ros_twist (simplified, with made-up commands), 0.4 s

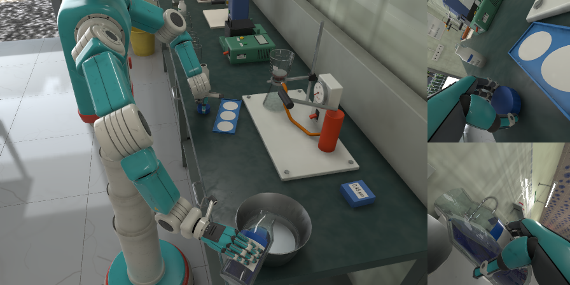R 270 -498 136, 68 -36 -64, 36 -60 71, 59, tips 9 -6 82, 13 63 84, 2 63 83, -9 62 81, -19 61 71. L 301 163 19, 0 0 -100, -22 -98 0, 39, tips 10 -6 82, 14 -55 83, 2 -55 83, -9 -50 80, -18 -50 72. Camera 129 -867 741, 15 75 -65, 98 -20 0

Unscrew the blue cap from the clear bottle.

right_twist: {linear: {x: 0.000, y: -0.001, z: 0.003}, angular: {x: -0.10, y: 0.08, z: 0.00}}
right_gripper: {position: 0.044}
right_thumb: {thumb_x: 0.006, thumb_y: 0.012, thumb_z: -0.008}
right_index: {index_x: 0.000, index_y: -0.005, index_z: -0.002}
right_middle: {middle_x: 0.000, middle_y: 0.000, middle_z: 0.000}
right_ring: {ring_x: 0.001, ring_y: 0.005, ring_z: 0.000}
right_little: {little_x: 0.003, little_y: 0.003, little_z: -0.001}
left_twist: {linear: {x: 0.001, y: 0.000, z: -0.013}, angular: {x: 0.00, y: 0.00, z: 0.00}}
left_gripper: {position: 0.024}
left_thumb: {thumb_x: 0.000, thumb_y: 0.000, thumb_z: 0.000}
left_index: {index_x: 0.000, index_y: 0.000, index_z: 0.000}
left_middle: {middle_x: 0.000, middle_y: 0.000, middle_z: 0.000}
left_ring: {ring_x: 0.000, ring_y: 0.000, ring_z: 0.000}
left_little: {little_x: 0.000, little_y: 0.000, little_z: 0.000}
